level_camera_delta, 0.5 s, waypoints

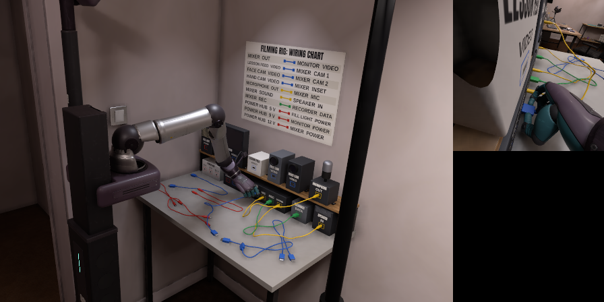R 172 833 1666, 37 88 29, 60 1 -80, 6, tips 17 33 106, 19 63 109, 6 45 64, -10 42 58, -21 38 55. Base. Camera 858, 2 34 94, 100 -5 0

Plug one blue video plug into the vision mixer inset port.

R500500499500500500507t501495501i499503499m500498510r500499507l499501504 B500500500
